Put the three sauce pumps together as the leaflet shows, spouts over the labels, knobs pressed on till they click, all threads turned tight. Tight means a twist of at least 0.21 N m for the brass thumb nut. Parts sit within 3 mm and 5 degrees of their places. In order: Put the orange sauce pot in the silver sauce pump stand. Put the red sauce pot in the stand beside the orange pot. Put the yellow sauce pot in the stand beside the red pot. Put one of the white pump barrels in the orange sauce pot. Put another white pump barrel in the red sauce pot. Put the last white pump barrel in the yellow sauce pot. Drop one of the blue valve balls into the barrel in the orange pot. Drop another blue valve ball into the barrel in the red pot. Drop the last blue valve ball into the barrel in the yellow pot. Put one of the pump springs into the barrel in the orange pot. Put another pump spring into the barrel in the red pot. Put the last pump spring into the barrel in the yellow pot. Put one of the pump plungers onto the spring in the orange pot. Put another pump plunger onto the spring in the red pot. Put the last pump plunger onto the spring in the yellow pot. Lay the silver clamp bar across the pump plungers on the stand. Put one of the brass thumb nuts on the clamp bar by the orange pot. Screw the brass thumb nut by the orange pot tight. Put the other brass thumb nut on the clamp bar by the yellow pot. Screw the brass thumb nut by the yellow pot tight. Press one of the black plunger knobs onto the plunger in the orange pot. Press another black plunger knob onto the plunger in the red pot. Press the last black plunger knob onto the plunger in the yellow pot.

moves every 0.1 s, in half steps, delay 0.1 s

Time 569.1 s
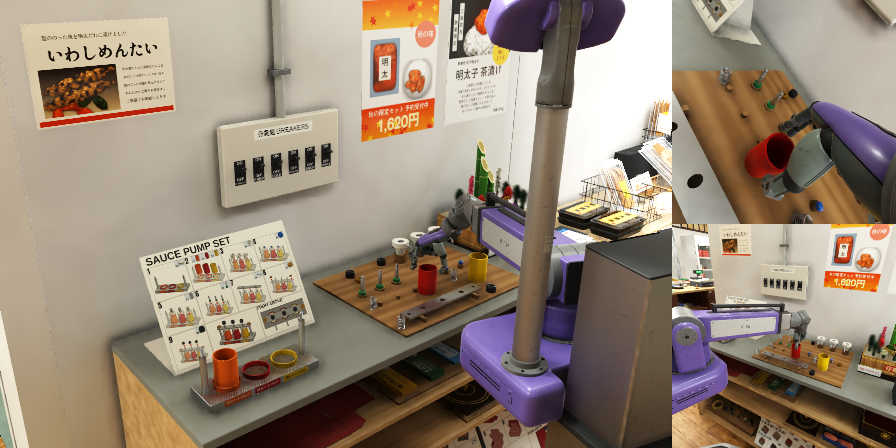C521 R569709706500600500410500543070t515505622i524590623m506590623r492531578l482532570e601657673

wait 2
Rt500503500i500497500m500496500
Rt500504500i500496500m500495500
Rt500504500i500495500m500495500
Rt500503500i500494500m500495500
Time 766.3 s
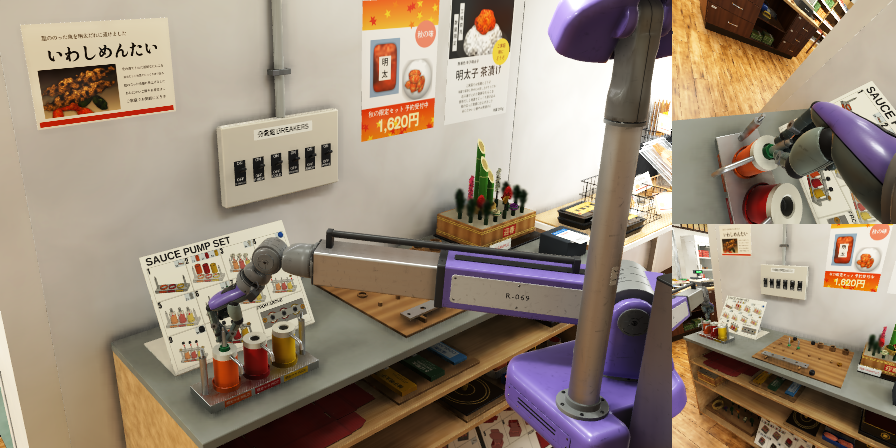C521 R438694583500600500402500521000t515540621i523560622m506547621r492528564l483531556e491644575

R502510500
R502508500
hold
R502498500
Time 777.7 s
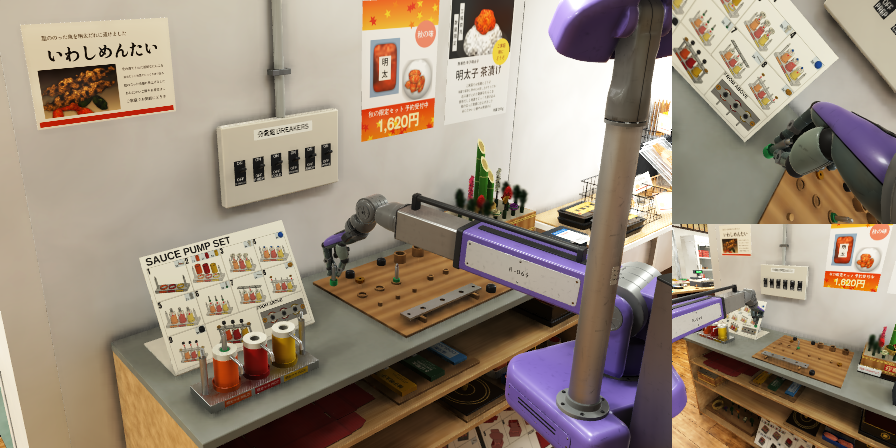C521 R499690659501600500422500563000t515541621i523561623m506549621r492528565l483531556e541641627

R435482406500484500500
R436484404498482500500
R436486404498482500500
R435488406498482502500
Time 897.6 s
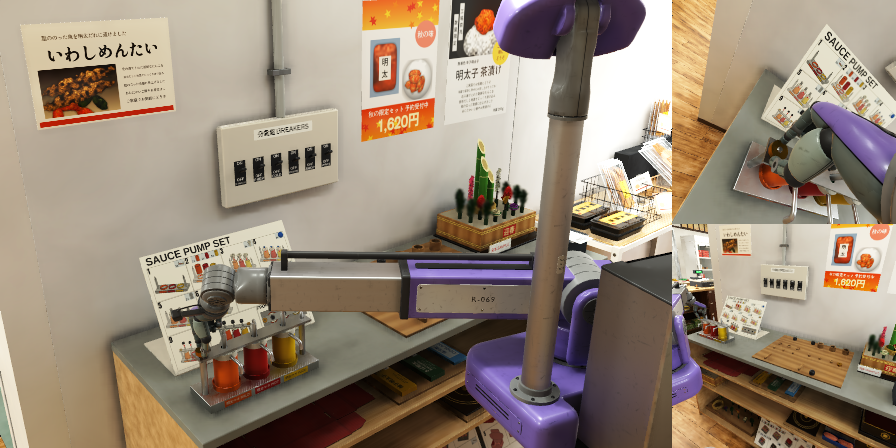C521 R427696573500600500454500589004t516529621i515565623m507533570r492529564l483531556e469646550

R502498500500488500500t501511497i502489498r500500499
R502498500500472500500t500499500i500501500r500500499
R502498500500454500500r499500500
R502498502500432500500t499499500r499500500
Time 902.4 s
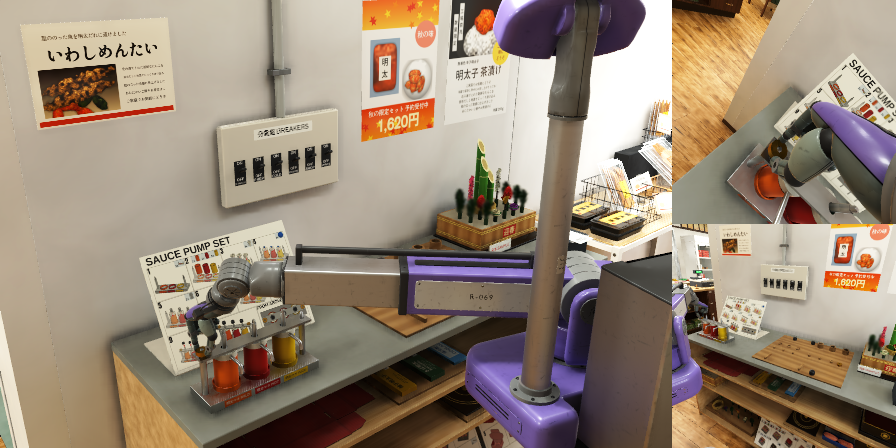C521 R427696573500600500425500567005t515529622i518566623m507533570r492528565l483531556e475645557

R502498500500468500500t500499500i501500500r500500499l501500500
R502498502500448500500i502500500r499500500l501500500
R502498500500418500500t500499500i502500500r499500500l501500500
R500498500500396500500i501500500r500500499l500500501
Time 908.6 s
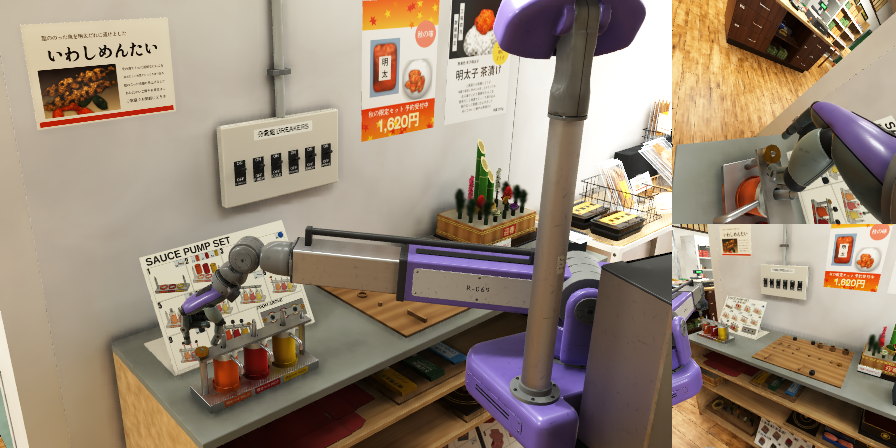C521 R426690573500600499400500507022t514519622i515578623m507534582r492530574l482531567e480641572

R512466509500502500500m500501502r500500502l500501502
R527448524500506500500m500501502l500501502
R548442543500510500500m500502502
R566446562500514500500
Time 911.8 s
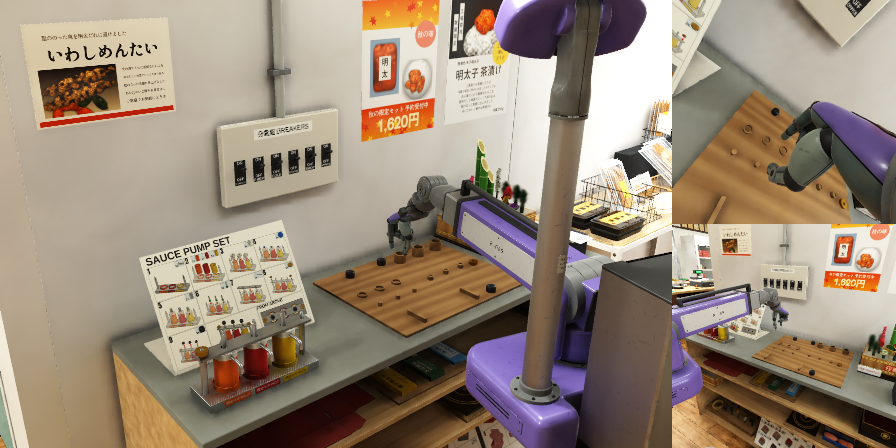C521 R545683686499600500444500583021t515520622i515576623m506536587r492531578l482532570e575636643

R589500583500518498500
R589506583502520498500
R587512581502520498500
R585518579502520498500
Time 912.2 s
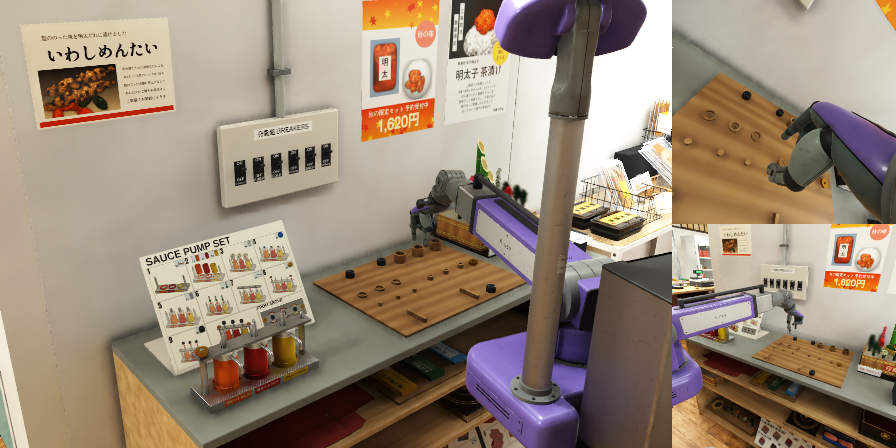C521 R564684704499600499457500590021t515520622i515576623m506536587r492531578l482532570e587636656

R585524579502520500500
R585530579502520500500
R584534579500518500500
R584536579500520498500
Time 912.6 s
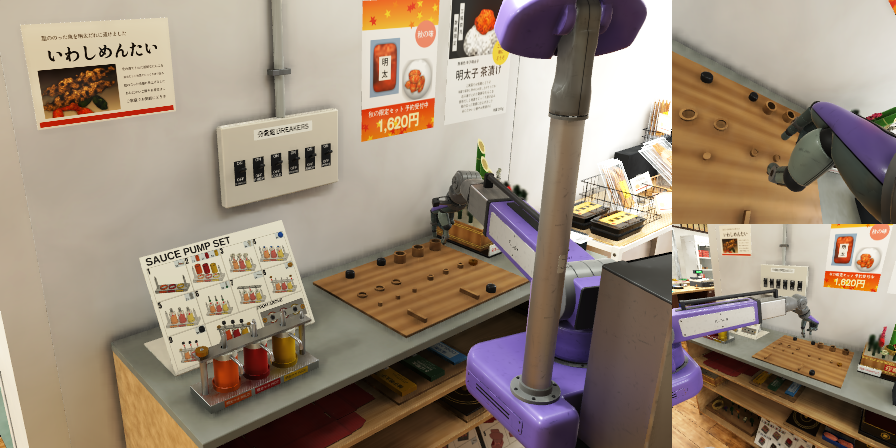C521 R581689720499600500469500595021t515520622i515576623m506536587r492531578l482532570e597640668

R580540577502520498500
R580542575502520498500
R580546575502518498500
R580546575502518500500
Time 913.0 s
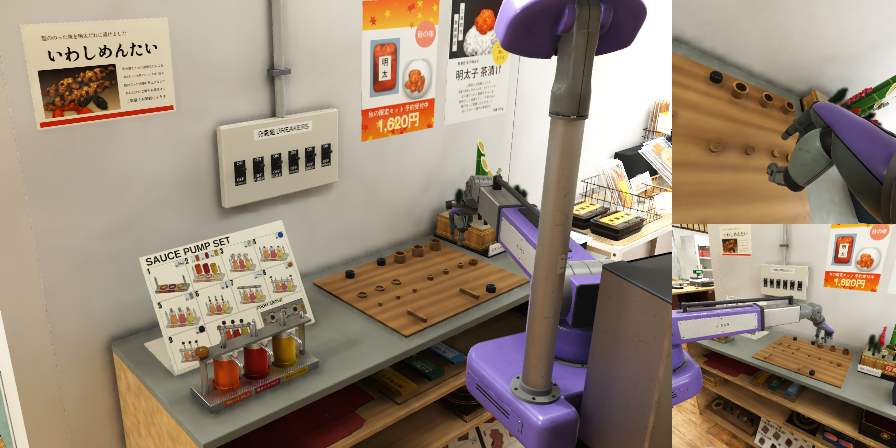C521 R595696733500600499480501598021t515520622i515576623m506536587r492531578l482532570e607646682

R576548573502518500500
R568546564502518500500
R555544551500514498500
R536538534500510498500
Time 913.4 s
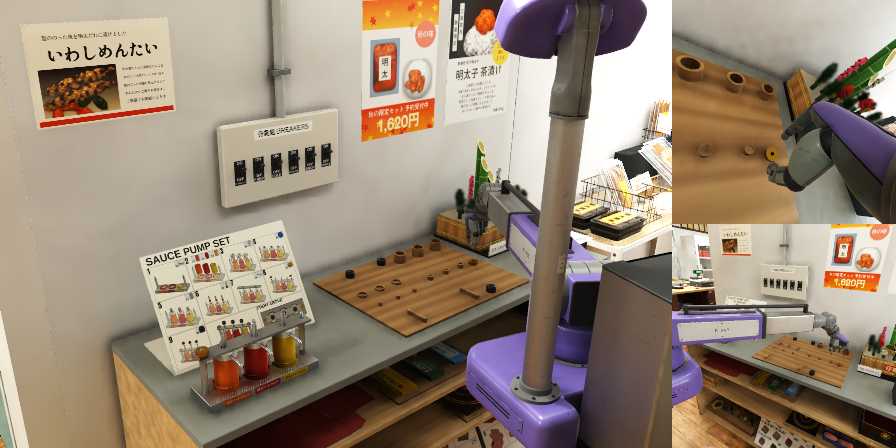C521 R610706747499600500492500600021t515520622i515576623m506536587r492531578l482532570e617655695

R519534517
R508526504
hold
hold
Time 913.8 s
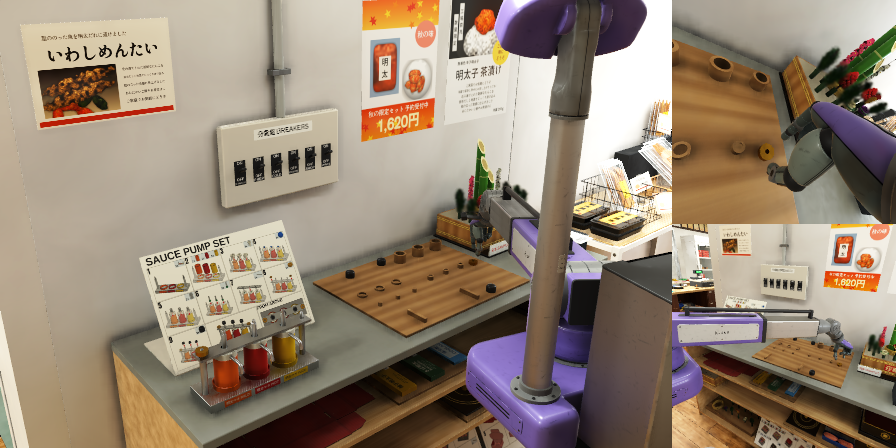C521 R615713752500600499496501600021t515520622i515576623m506536587r492531578l482532570e620661700

hold
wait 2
R498498498
hold
R498498498
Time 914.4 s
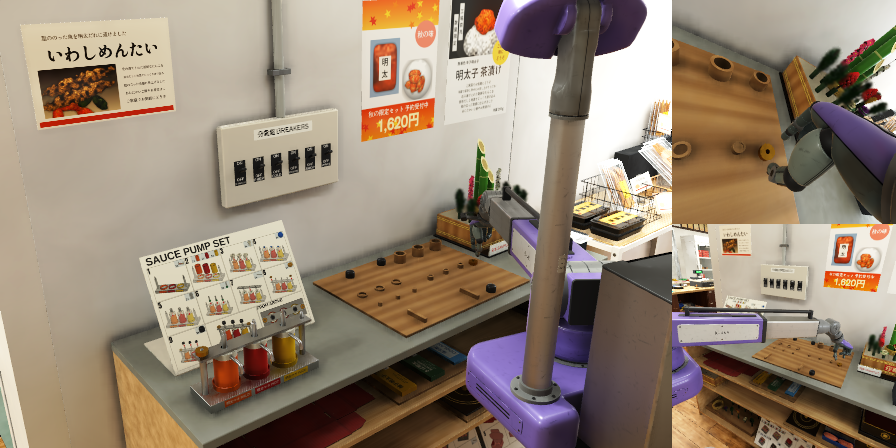C521 R615714752500600500496500600021t515520622i515576623m506536587r492531578l482532570e620661700

hold
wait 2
R500510504
R498526508
R497538510
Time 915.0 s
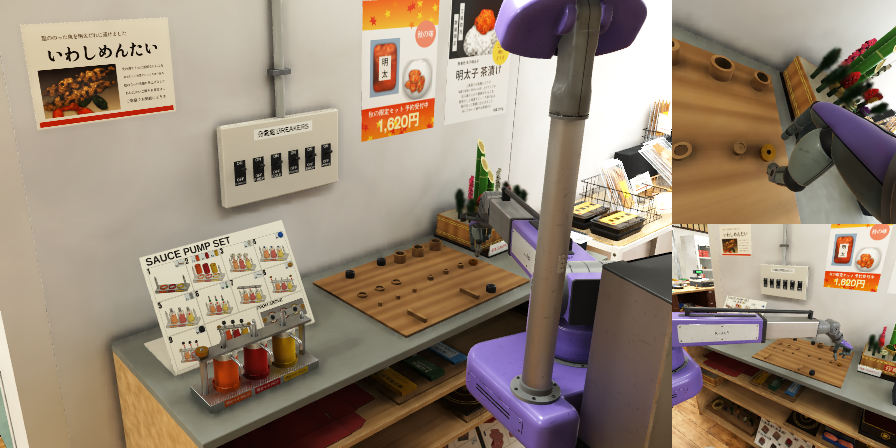C521 R614715753500600500496500600021t515520622i515576623m506536587r492531578l482532570e620662700

R498542508
R500538504
R500530502
R500516498
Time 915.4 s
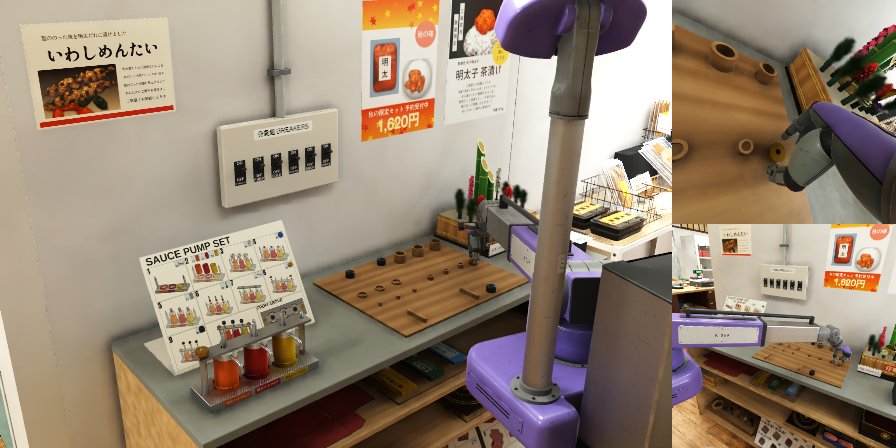C521 R614722754500600500496500600021t515520622i515576623m506536587r492531578l482532570e619668702

R500504498
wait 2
Rt500503500i500496500
Rt500504500i500495500
Rt500504500i500494500
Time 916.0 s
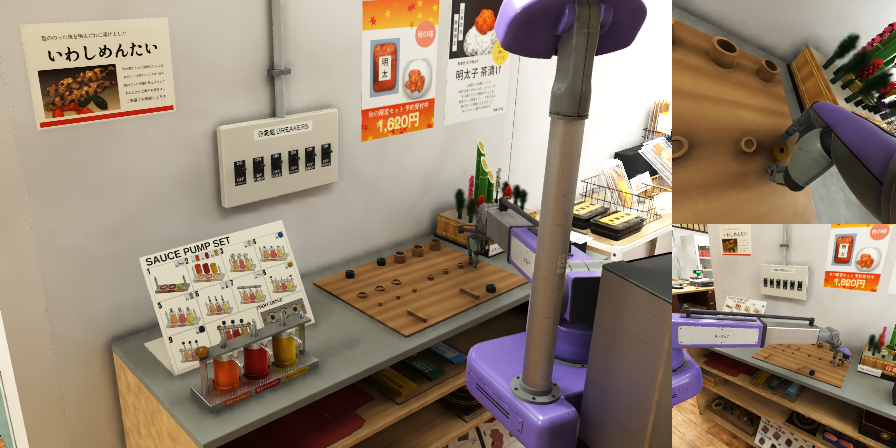C521 R614725754500600500496500600020t515520622i515575623m506536587r492531578l482532570e619671702

Rt500504500i500494500
Rt500504500i500494499
Rt500504500i500494499
Rt500504500
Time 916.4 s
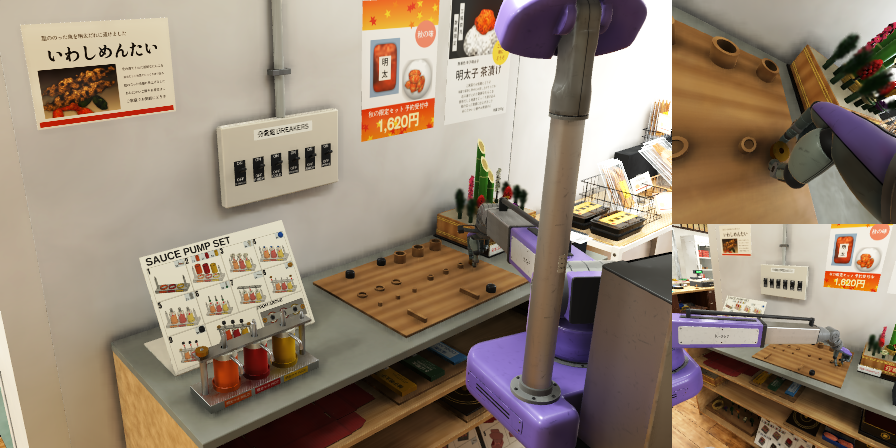C521 R614725754500600500496500600011t515525622i515567623m506536587r492531578l482532570e619671702

Rt500503499i500499500
Rt501510497i501491499m500499497r500499497l501500498
Rt502517494i503483496m500498496r500499496l502499496
Rt502518494i503481495m500498496r500499496
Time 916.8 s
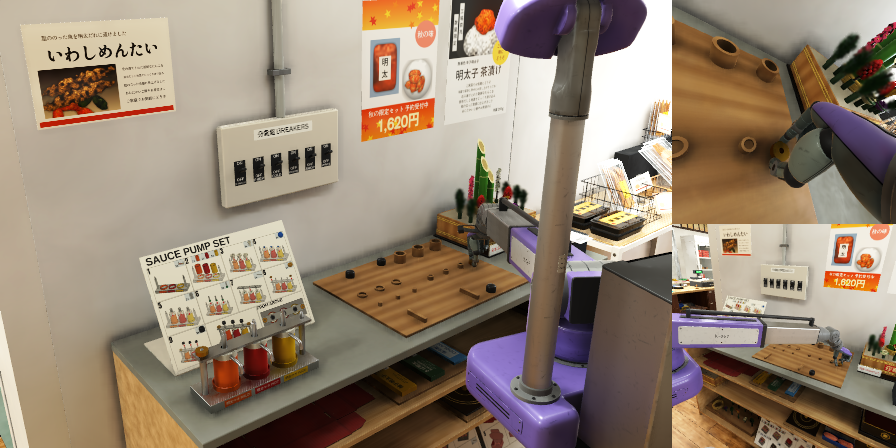C521 R614725754500600500496500600008t515527621i515566623m506536586r492531577l482532569e619671702

Rt501519494i503479495m500498496r500499496l502499496
Ri503480495m500498496r500499496l501499496
Rm500499496r500499496l501499496
Ri503482495m501499496r500499496l501499496
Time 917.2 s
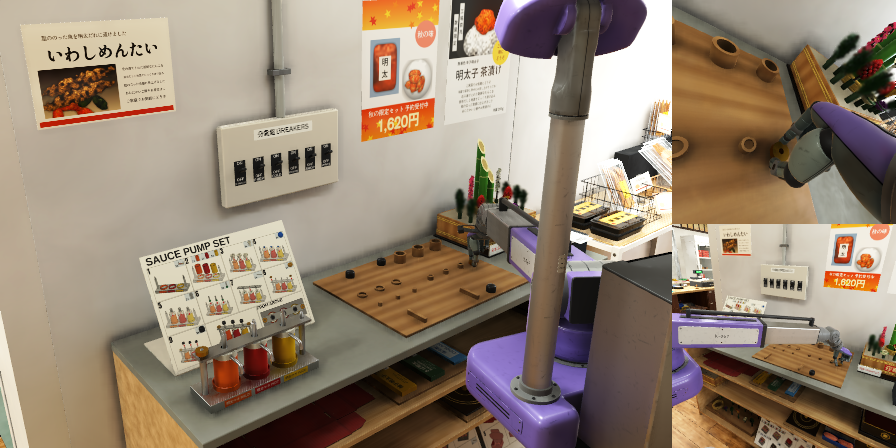C521 R614725754500600500496500600006t515527622i516564623m506533581r492529572l483531563e619671702

R502496498t502520493m501499496r500499496l501500497
R500486498502498500500m500499496r500499496l501500497
R498476496m500499496r500499496
R489466487500496500500m500499496r500500496l500501498
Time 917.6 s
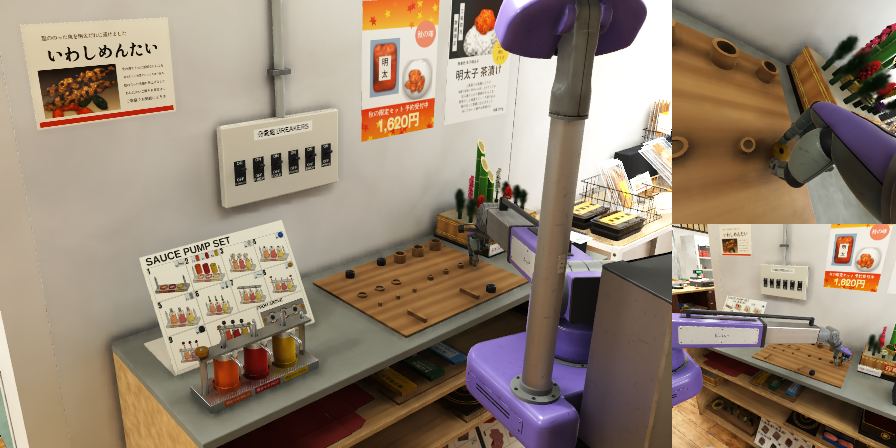C521 R614723754500600500496500600006t515527622i516565623m507532576r492528568l484530559e619670702

R477460477500494500500
R464454464500490500500m500500497r500500497l500501499
R457448453500488500500
R449446447500484500500m500501498r499500497
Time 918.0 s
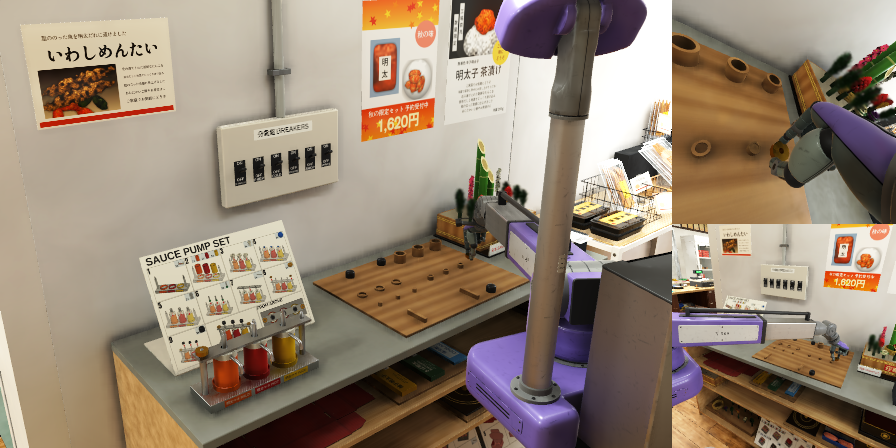C521 R609716749500600500491500600005t515528622i516565623m507532572r492528565l483531557e617664698

R447448443500484502500
R443448441500484502500
R441450440498484500500
R441452440498482500500
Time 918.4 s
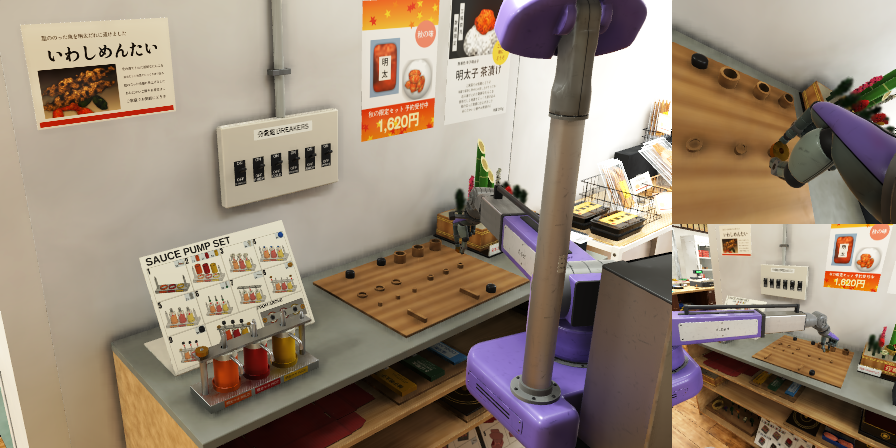C521 R598706738500600501480499598006t515528622i516565623m507533571r492528564l483531556e611655688

R439454440500482500500
R440460436500482502500
R438464436500484502500
R438472434498482500500
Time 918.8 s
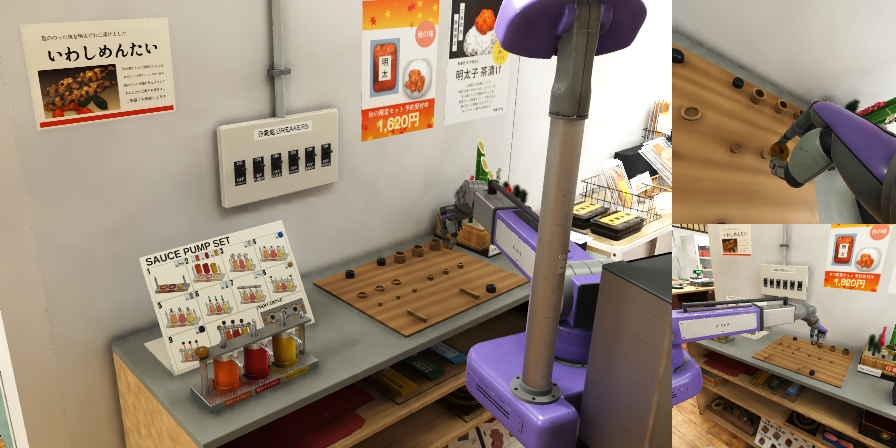C521 R586697727500600501469499595006t515528622i516565623m507533571r492528564l483531556e603648677

R436478434498482500500
R436484434498482502500
R434490432500482502500
R434492432500482500500
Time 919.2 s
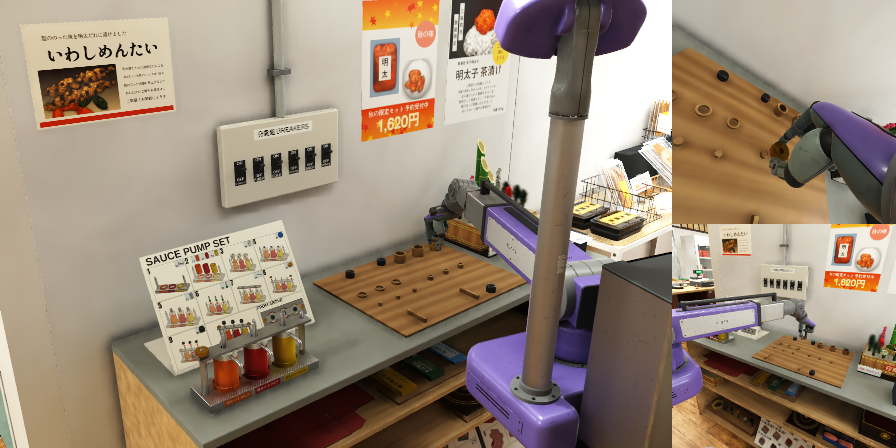C521 R573694714500600500458500591006t515528622i516565623m507533571r492528564l483531556e595644667

R434492430500484500500
R436490432498484502500
R436488432498482502500
R436486432500482500500
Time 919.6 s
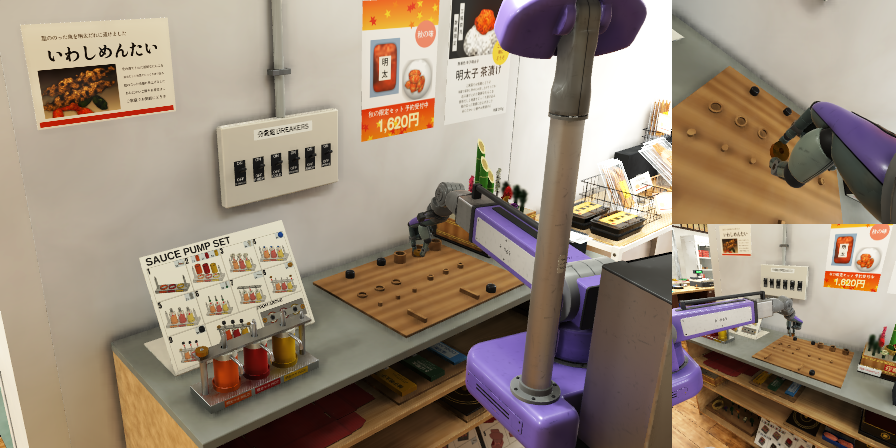C521 R560692700500600500448500585006t515528622i516565623m507533571r492528564l483531556e587643656

R436486432500482500500
R438486432498484502500
R436484432498482502500
R436484432500482502500
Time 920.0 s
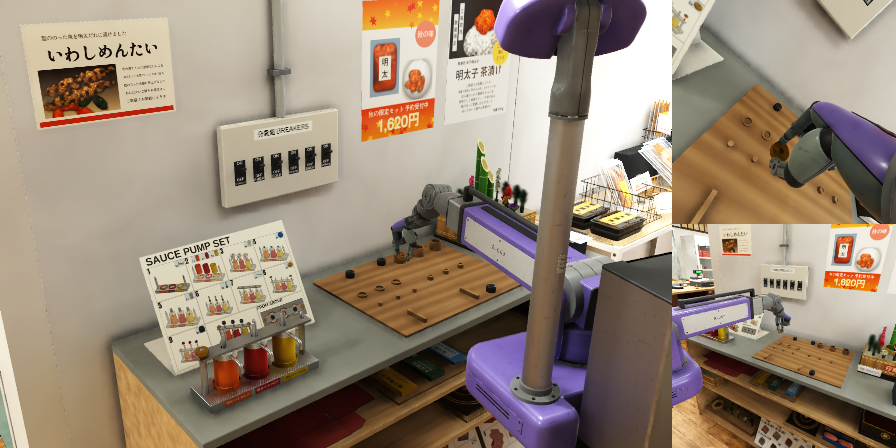C521 R547690687500600500438500579006t515528622i516565623m507533571r492528564l483531556e579642646

R436482432500482502500
R438482434498484500500
R438482434498482500500
R438484432500482502500
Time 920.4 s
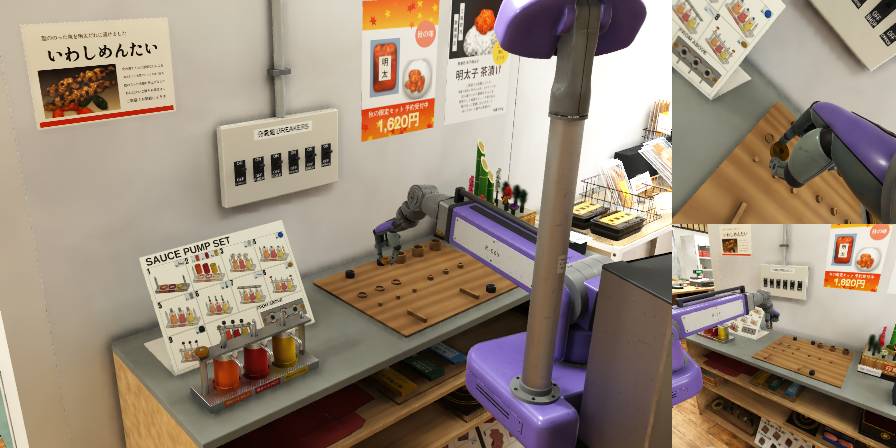C521 R535687675500600501430500572006t515528622i516565623m507533571r492528564l483531556e570639636

R436488430500482502500
R438490430500484502500
R438492432498484500500t503519494m500500499r500501498
R440494430498484500500
